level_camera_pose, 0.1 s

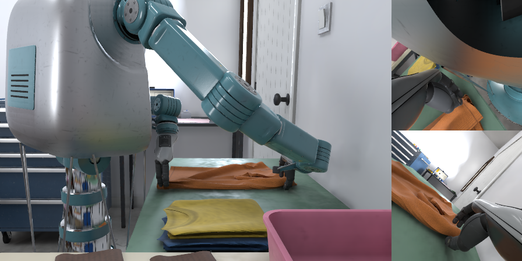R 270 290 956, -2 87 50, 3 -50 87, 35, tips 15 22 124, 21 72 126, 4 72 125. L -94 289 929, 0 98 21, -8 -20 98, 0, tips 13 -44 122, 21 -55 124, 5 -54 125. Base. Camera 1097, 0 15 99, 100 -1 0
R567572489498587550503450587035t500500500i500500500m500500500 L477572482500598521492480598000t500500500i500500500m500500500 B500500500

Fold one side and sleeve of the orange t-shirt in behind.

R567572489498587550503450587031t499502500i501497500m500498500 Lt507471484i499522489m500510494
